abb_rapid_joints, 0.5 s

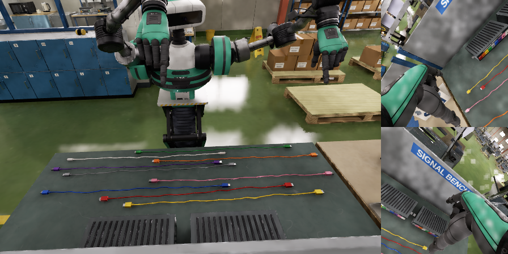R joints 127 10 -83 55 -96 94 -136, 560 -22 600, 0 0 -100, 100 0 0, 72, tips 15 -12 123, 15 106 124, 6 44 74, -10 40 66, -21 39 60. L joints 11 106 23 92 102 -87 -3, 408 485 517, -6 14 -99, -99 12 8, 72, tips 15 12 123, 15 -106 124, 6 -44 74, -10 -40 66, -21 -39 60. Torso joints 336. Base. Camera 1079 38 795, -81 0 -59, 2 100 -3
T_ROB_R: MoveAbsJ [126.7,10.3,-82.9,54.7,-96.1,93.7,-135.9], vmax, fine, tool0;
T_ROB_R: g_MoveTo 71.9;
T_ROB_R: Set_thumb [15.1,-12.3,123.0];
T_ROB_R: Set_index [15.4,105.5,123.8];
T_ROB_R: Set_middle [6.0,43.7,74.2];
T_ROB_R: Set_ring [-9.7,40.2,66.4];
T_ROB_R: Set_little [-21.1,38.8,60.0];
T_ROB_L: MoveAbsJ [10.6,105.6,22.6,91.7,101.8,-86.9,-2.6], vmax, fine, tool0;
T_ROB_L: g_MoveTo 71.9;
T_ROB_L: Set_thumb [15.1,12.3,123.0];
T_ROB_L: Set_index [15.4,-105.5,123.8];
T_ROB_L: Set_middle [6.1,-43.6,74.2];
T_ROB_L: Set_ring [-9.7,-40.4,66.3];
T_ROB_L: Set_little [-21.0,-38.8,60.0];
Set_torso [335.6];
Set_base [0.0,0.0,0.0];

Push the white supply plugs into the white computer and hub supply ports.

T_ROB_R: MoveAbsJ [126.5,10.4,-82.9,54.9,-96.1,93.6,-135.8], vmax, fine, tool0;
T_ROB_R: g_MoveTo 71.5;
T_ROB_R: Set_thumb [14.9,-12.0,123.1];
T_ROB_R: Set_index [15.6,105.6,124.2];
T_ROB_R: Set_middle [6.1,43.7,74.1];
T_ROB_R: Set_ring [-9.8,40.2,66.2];
T_ROB_R: Set_little [-20.9,38.9,60.0];
T_ROB_L: MoveAbsJ [11.2,85.1,19.8,101.4,80.0,-91.6,-20.0], vmax, fine, tool0;
T_ROB_L: g_MoveTo 71.5;
T_ROB_L: Set_thumb [15.0,12.0,123.1];
T_ROB_L: Set_index [15.6,-105.7,124.2];
T_ROB_L: Set_middle [6.1,-43.6,74.1];
T_ROB_L: Set_ring [-9.7,-40.4,66.1];
T_ROB_L: Set_little [-20.8,-38.9,60.0];
Set_torso [337.0];
Set_base [-0.2,0.0,0.0];
